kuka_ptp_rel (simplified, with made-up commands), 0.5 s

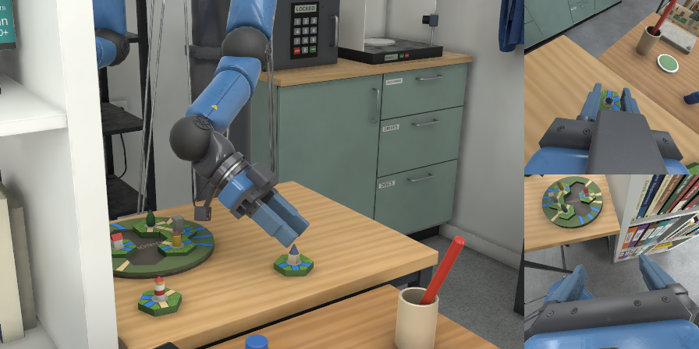R joints -6 -8 117 22 -76 134, 481 -94 141, 47 42 -78, 76 -64 12, 94. L joints 6 22 57 -56 -75 93, 566 449 65, 5 81 -58, 100 -7 0, 38. Torso joints 790. Base. Camera 1490 763 498, -88 -35 -33, -37 93 1

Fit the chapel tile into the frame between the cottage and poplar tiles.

R: PTP_REL {A1 -0.01, A2 -0.04, A3 0.06, A4 -0.01, A5 0.01, A6 0.01}
L: PTP_REL {A1 0.07, A2 2.14, A3 -8.67, A4 -1.74, A5 3.97, A6 5.42}
L: GRIP(0.0)
